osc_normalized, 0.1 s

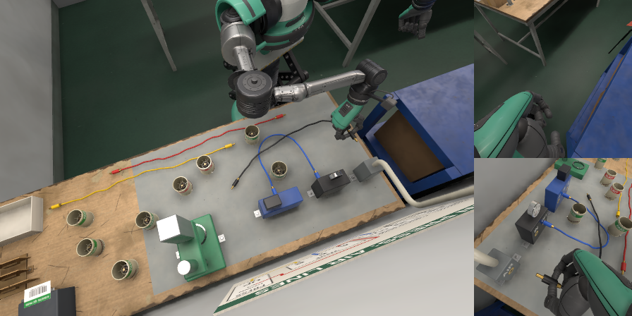R 531 -118 904, 42 28 -86, -25 -88 -41, 0, tips 18 36 106, 19 57 108, 6 45 63, -10 43 56, -22 42 51. L 433 307 981, 50 -8 -86, 59 -70 40, 13, tips 17 -27 106, 17 -67 107, 7 -43 74, -10 -41 66, -22 -39 59. Base. Camera 607 -614 1609, -35 19 -92, 63 77 -8

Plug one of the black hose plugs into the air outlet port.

[0.046, 0.016, -0.090, 0.013, 0.019, -0.014, 1.00, 0.000, 0.000, 0.000, 0.000, 0.000, 0.000, 0.000, 0.000, 0.000, 0.000, 0.000, 0.000, 0.000, 0.000, 0.000, 0.000, 0.000, 0.000, 0.000, 0.000, 0.000, 0.72, 0.000, 0.000, 0.000, 0.000, 0.000, 0.000, 0.000, 0.000, 0.000, 0.000, 0.000, 0.000, 0.000, 0.000, 0.000, 0.000, 0.000, 0.000]
